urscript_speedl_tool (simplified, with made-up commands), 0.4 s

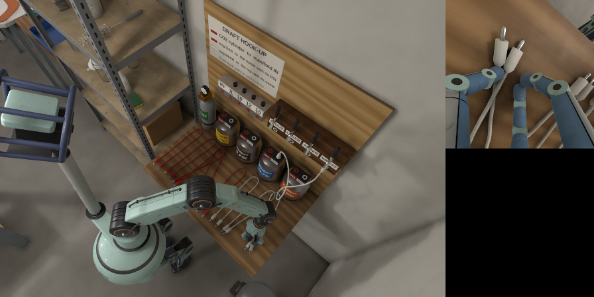R 128 1424 298, -25 94 -23, -75 -4 66, 19, tips 0 -33 146, 8 5 147, -9 5 147. Base. Camera 1444, 0 87 49, 100 0 0

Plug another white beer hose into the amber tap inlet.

speedl(in_tool([0.001, 0.008, -0.001, 0.00, 0.00, 0.00]), a=5)
rq_move(220)
set_thumb([0.000, 0.000, 0.000])
set_index([0.000, 0.000, 0.000])
set_middle([0.000, 0.000, 0.000])
set_base([0.000, 0.000, 0.000])
